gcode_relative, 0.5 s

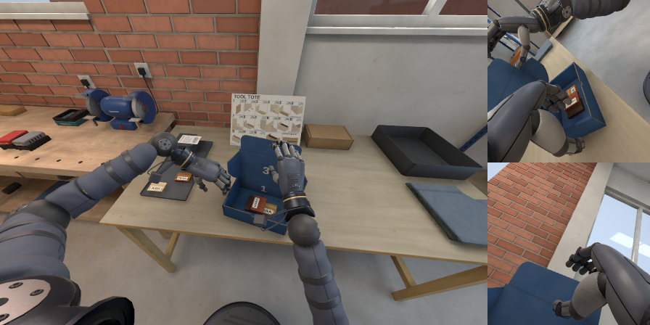R 525 3 279, 87 38 -30, 32 1 95, 61, tips 15 9 124, 21 84 125, 4 85 125, -13 85 122, -27 87 109. L 458 188 152, 8 -15 -99, 5 99 -14, 61, tips 15 -9 125, 21 -84 125, 4 -85 125, -12 -85 122, -28 -87 109. Base. Head 11 43. Camera 131 17 616, 72 14 -68, 20 -98 0

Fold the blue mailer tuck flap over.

T1 G91 G1 X0.9 Y1.2 Z0.4 A0.6 B-0.3 C-0.4 S61.0
T2 G91 G1 X0.0 Y0.0 Z0.0 A0.0 B0.0 C0.0 S60.1
